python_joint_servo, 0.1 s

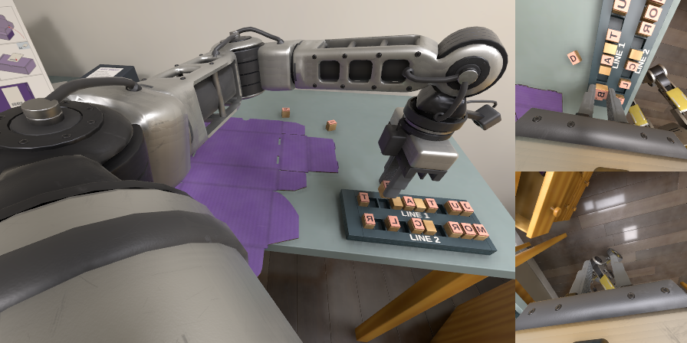R joints 94 97 -80 133 -81 101 -101, 271 -370 113, 0 0 -100, -68 -74 0, 34. L joints 80 39 -74 104 -95 101 20, 434 152 71, 0 0 -100, -68 -73 0, 21. Torso joints 311. Base. Head 54 46. Camera 87 65 385, 41 57 -72, 81 -58 0
right.servo_j([1.641, 1.701, -1.400, 2.317, -1.414, 1.755, -1.767])
right.gripper.move(0.034)
left.servo_j([1.398, 0.684, -1.298, 1.817, -1.660, 1.765, 0.355])
left.gripper.move(0.021)
torso.move(0.311)
base.move(0.000, 0.000, 0.000)
head.move(0.947, 0.799)

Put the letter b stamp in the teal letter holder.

left.servo_j([1.389, 0.659, -1.308, 1.789, -1.680, 1.747, 0.355])
left.gripper.move(0.000)
